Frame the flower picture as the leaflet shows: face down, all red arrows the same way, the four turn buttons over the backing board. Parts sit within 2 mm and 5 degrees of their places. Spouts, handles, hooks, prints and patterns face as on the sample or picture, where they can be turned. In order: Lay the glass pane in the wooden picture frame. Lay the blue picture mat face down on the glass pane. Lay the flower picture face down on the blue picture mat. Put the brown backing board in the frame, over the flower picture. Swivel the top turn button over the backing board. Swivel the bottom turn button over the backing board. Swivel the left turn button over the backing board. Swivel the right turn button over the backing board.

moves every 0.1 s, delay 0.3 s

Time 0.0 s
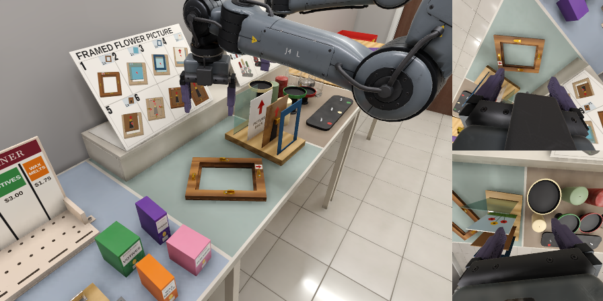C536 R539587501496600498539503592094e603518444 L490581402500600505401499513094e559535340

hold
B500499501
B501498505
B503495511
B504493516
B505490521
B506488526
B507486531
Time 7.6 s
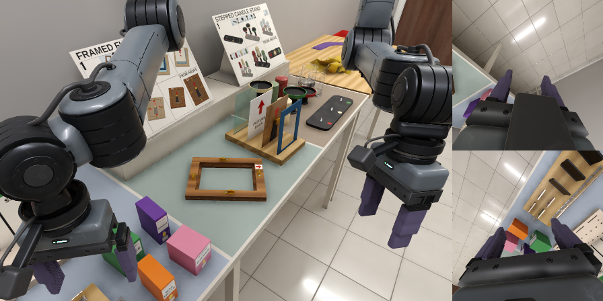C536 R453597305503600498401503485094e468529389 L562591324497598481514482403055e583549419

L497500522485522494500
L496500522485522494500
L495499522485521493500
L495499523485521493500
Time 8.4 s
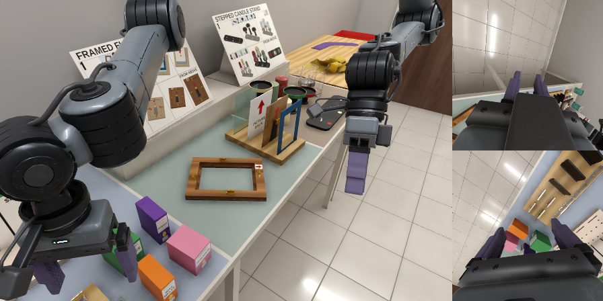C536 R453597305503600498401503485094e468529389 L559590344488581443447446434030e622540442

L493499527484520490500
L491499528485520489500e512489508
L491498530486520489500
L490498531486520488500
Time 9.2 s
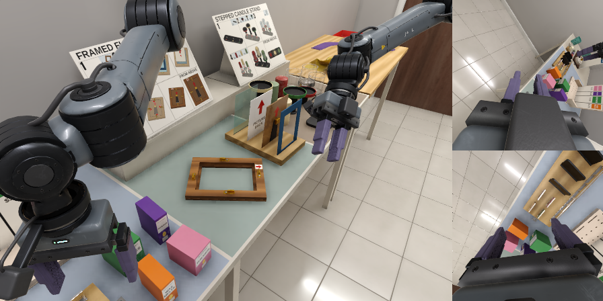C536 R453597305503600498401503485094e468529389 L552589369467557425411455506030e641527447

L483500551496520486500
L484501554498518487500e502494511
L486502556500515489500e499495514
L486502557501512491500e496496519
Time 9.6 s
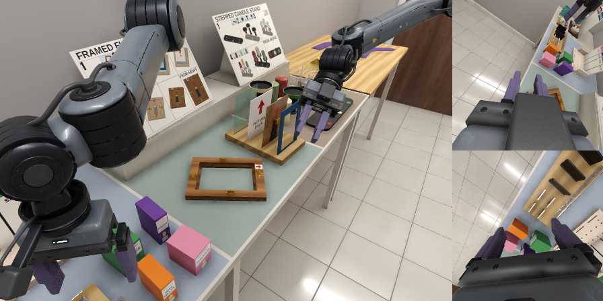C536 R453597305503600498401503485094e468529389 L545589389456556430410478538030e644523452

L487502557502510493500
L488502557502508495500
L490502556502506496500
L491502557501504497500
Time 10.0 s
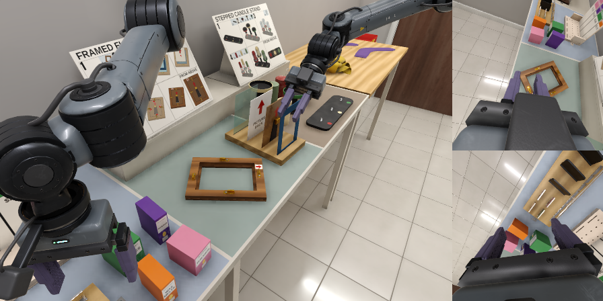C536 R453597305503600498401503485094e468529389 L539590414451564440418491557030e644520459

L492502557500503498500
L492502556500503499500
L493502556499502499500e486495522
L493502556498501499500e483496523
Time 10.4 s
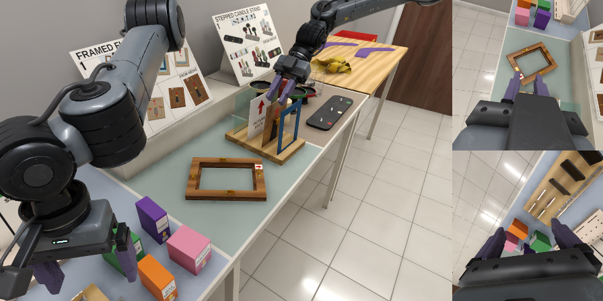C536 R453597305503600498401503485094e468529389 L535590439450568445423495563030e640518470

L493501556498501500500
L494501556498501500500
L495502556498500500500
L494503550498500500500
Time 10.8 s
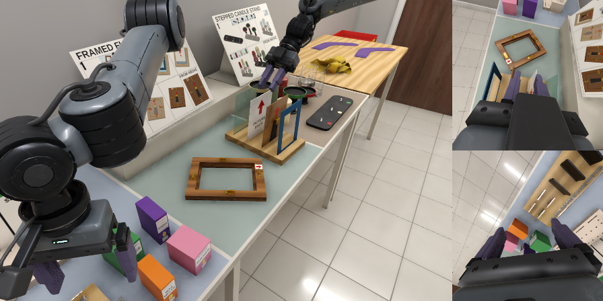C536 R453597305503600498401503485094e468529389 L532591461450567446425497566030e633515480

L494503541498500500500
L495503527
L496504513
L498503503
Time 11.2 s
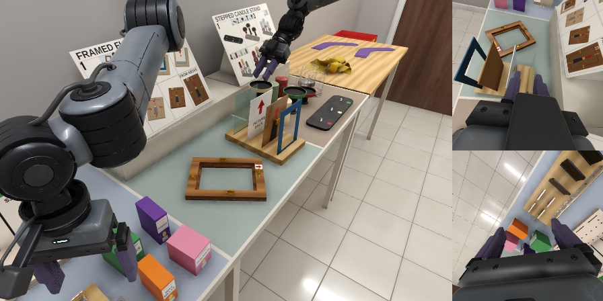C536 R453597305503600498401503485094e468529389 L529592487449565443425499566030e623512492

hold
hold
L500500500499500500500
hold
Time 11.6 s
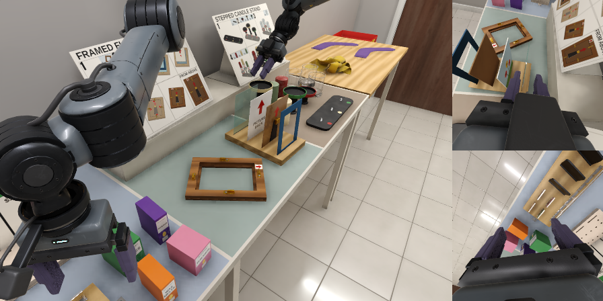C536 R453597305503600498401503485094e468529389 L528593493449565443425500566030e617511496

hold
L499502498
L497505496
L493508493
L491511490
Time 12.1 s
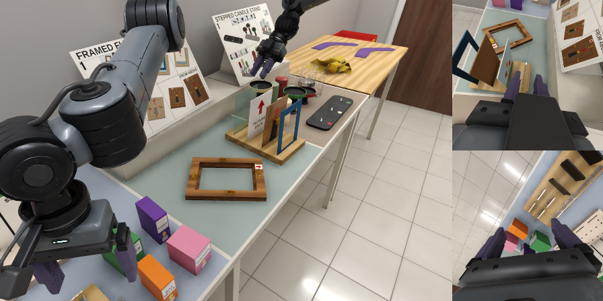C536 R453597305503600498401503485094e468529389 L528593493449564442425500566030e617511496

L490513489
L490513488
L492510490
L494508493
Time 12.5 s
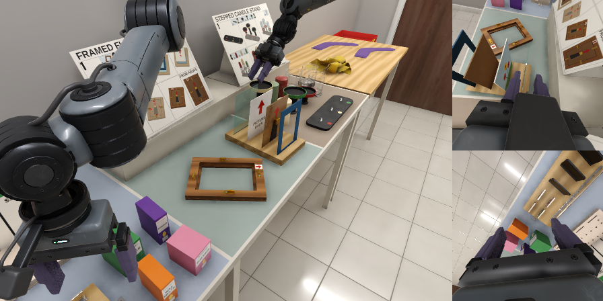C536 R453597305503600498401503485094e468529389 L526596490449564442425500566030e615513495

L496506496
L498503497
L499501499
hold
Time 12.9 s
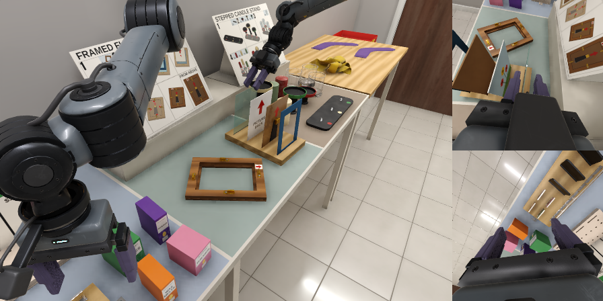C536 R453597305503600497401503485094e468529389 L522601485449564442425500566030e612516494

L500500500500500500469
hold
hold
hold
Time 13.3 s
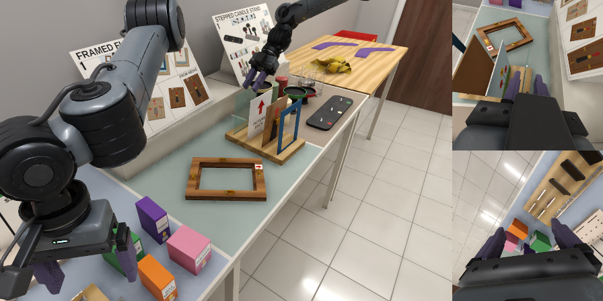C536 R453597305503600498401503485094e468529389 L521602485449564442425500566030e611517494

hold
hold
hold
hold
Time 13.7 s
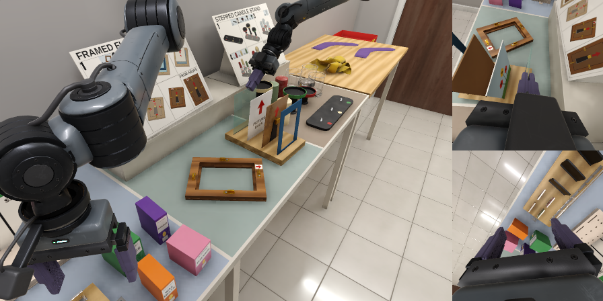C536 R453597305503600498401503485094e468529389 L521602485449564442425500566002e611517494

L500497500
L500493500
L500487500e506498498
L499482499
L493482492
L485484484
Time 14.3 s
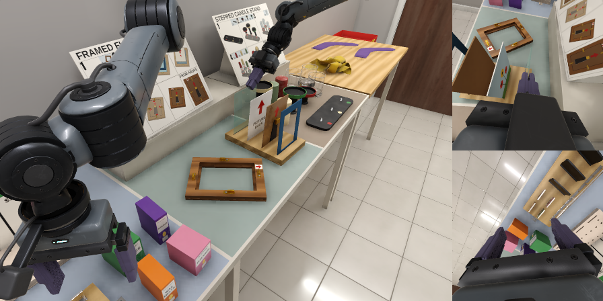C536 R453597305503600498401503485094e468529389 L521600485449564442425500566002e612516494

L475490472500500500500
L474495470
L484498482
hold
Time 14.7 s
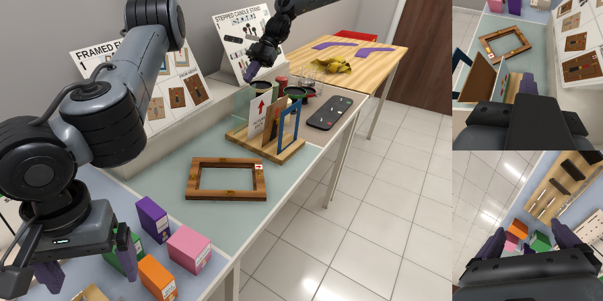C536 R453597305503600498401503485094e468529389 L517593480449564442425500566000e614516493

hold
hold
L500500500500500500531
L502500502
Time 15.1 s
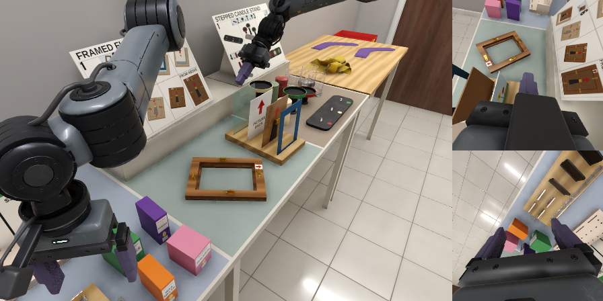C536 R453597305503600498401503485094e468529389 L511592473449564443425500566000e611519492

L505501505
L508502509
L511502512
L512501514
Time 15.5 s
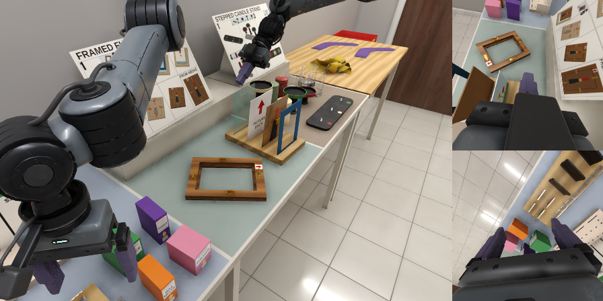C536 R453597305503600498401503485094e468529389 L511592473449564443425500566000e611519492

L513502515
L513502514
L512502513
L508501510
